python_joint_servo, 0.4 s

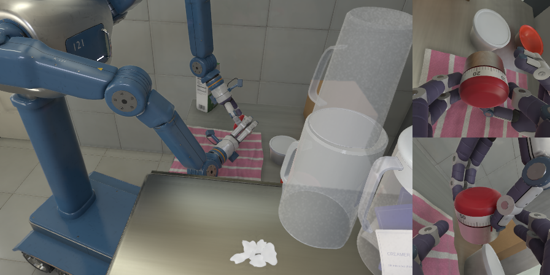R joints 82 -19 53 120 -75 -131, 611 176 93, 25 97 4, 43 -15 89, 88, tips 0 -53 146, 12 52 147, -12 52 147. L joints 127 2 120 -15 36 128, 587 198 105, 65 -15 -74, 26 -87 41, 53, tips 0 39 145, 12 -32 147, -12 -30 146. Torso joints 665. Camera 809 -658 717, -30 73 -61, 92 38 1
right.servo_j([1.434, -0.332, 0.932, 2.099, -1.306, -2.278])
right.gripper.move(0.088)
right.move_thumb(0.000, -0.053, 0.146)
right.move_index(0.012, 0.052, 0.147)
right.move_middle(-0.012, 0.052, 0.147)
left.servo_j([2.219, 0.037, 2.095, -0.258, 0.628, 2.230])
left.gripper.move(0.053)
left.move_thumb(0.000, 0.039, 0.145)
left.move_index(0.012, -0.032, 0.147)
left.move_middle(-0.012, -0.030, 0.146)
torso.move(0.665)

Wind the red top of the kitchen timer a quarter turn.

right.servo_j([1.425, -0.354, 0.901, 2.113, -1.280, -2.255])
right.gripper.move(0.064)
right.move_thumb(0.000, -0.045, 0.146)
right.move_index(0.012, 0.034, 0.147)
right.move_middle(-0.012, 0.034, 0.147)
left.servo_j([2.220, 0.036, 2.097, -0.257, 0.631, 2.230])
left.gripper.move(0.038)
left.move_thumb(0.000, 0.004, 0.134)
left.move_index(0.012, -0.002, 0.137)
left.move_middle(-0.012, -0.003, 0.137)
